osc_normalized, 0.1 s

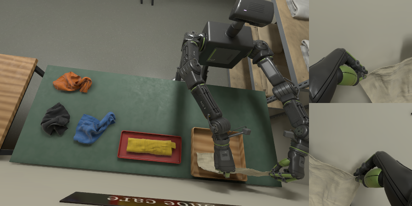R 782 -60 302, 41 34 -85, 90 -1 43, 0, tips 13 43 125, 24 49 125, 6 52 126, -10 43 56, -22 42 51. L 781 149 318, 42 -36 -84, -89 1 -45, 0, tips 15 -42 125, 24 -46 124, 6 -50 127, -10 -43 56, -22 -42 51. Base. Camera 752 -448 1005, -34 5 -94, -9 99 8

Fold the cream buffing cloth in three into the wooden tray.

[0.034, 0.000, -0.051, -0.002, -0.025, -0.006, 0.99, 0.000, 0.000, 0.000, 0.000, 0.000, 0.000, 0.000, 0.000, 0.000, 0.000, 0.000, 0.000, 0.000, 0.000, 0.000, 0.033, 0.000, -0.052, -0.005, -0.030, -0.001, 1.00, 0.000, 0.000, 0.000, 0.000, 0.000, 0.000, 0.000, 0.000, 0.000, 0.000, 0.000, 0.000, 0.000, 0.000, 0.000, 0.000, 0.000, 0.000]
